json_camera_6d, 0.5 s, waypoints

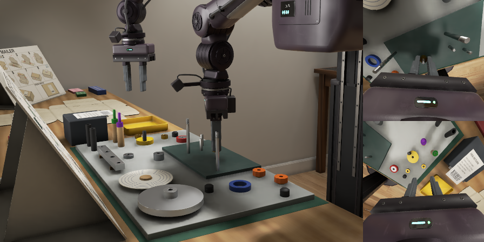R -131 -98 1235, 3 98 22, -94 -4 35, 34. L 81 55 1013, 3 97 23, 2 -23 97, 19. Base. Camera 342, -3 -97 -23
{"right": {"position": [-0.131, -0.098, 1.235], "rotation": [-0.352, 0.215, -0.911, -0.935, -0.045, 0.351], "gripper": 0.034}, "left": {"position": [0.081, 0.055, 1.013], "rotation": [-0.999, 0.030, 0.024, 0.017, -0.226, 0.974], "gripper": 0.019}, "base": [0.000, 0.000, 0.000]}

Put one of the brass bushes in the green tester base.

{"right": {"position": [-0.131, -0.097, 1.235], "rotation": [-0.352, 0.215, -0.911, -0.935, -0.045, 0.351], "gripper": 0.034}, "left": {"position": [0.082, 0.067, 1.016], "rotation": [-0.999, 0.029, 0.024, 0.017, -0.227, 0.974], "gripper": 0.000}, "base": [0.000, 0.000, 0.000]}
